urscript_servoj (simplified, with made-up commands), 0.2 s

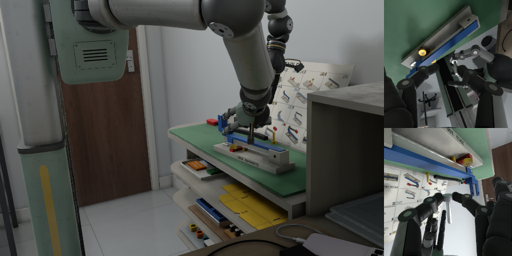R joints 84 62 -121 119 -6 3 -23, 478 -85 909, 28 78 -55, -93 36 5, 12, tips 0 -16 144, 23 79 145, 0 13 146, -23 78 145. L joints 102 -1 -115 61 -70 46 -138, 543 -52 977, -34 -22 -91, -32 -89 33, 30, tips 0 25 145, 23 -102 130, 0 -23 146, -23 -102 130. Torso joints 753. Base. Camera 30 -1125 1203, 24 94 -25, 96 -26 -6
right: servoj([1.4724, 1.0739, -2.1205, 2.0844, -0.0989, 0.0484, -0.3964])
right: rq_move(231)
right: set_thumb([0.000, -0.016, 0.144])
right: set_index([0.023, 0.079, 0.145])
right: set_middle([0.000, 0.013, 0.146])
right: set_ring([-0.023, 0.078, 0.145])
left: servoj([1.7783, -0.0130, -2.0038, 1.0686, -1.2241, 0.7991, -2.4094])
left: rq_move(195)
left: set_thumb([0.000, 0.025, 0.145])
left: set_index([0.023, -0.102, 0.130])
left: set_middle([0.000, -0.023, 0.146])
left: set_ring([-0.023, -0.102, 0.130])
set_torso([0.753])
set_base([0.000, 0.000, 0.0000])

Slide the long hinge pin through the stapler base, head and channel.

right: servoj([1.4740, 1.0796, -2.1214, 2.0930, -0.0999, 0.0446, -0.3993])
right: rq_move(255)
right: set_thumb([0.000, -0.004, 0.139])
right: set_index([0.023, 0.078, 0.145])
right: set_middle([0.000, -0.008, 0.137])
right: set_ring([-0.023, 0.077, 0.145])
left: servoj([1.7008, -0.0368, -2.0547, 0.9958, -1.1711, 0.7992, -2.4417])
left: rq_move(194)
left: set_ring([-0.023, -0.103, 0.130])
set_base([0.000, 0.000, 0.0005])
